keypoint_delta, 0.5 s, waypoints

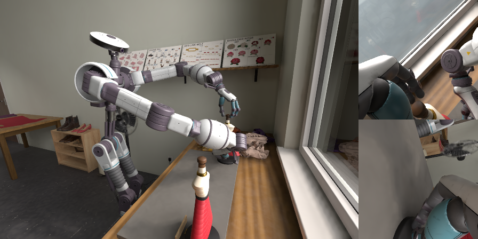R 264 525 995, 31 74 60, -88 -1 47, 0, tips 20 49 152, 26 65 155, 9 55 85. L 300 240 1025, -1 100 0, -73 0 68, 40, tips 22 -28 154, 34 -89 155, 9 -89 154. Base. Camera 1378, -1 25 97, 100 4 0

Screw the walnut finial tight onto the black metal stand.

R500509501500503498500503498t501503500i501500500m500500500 L503502500480500457521501543t500500500m500500500 B500500500
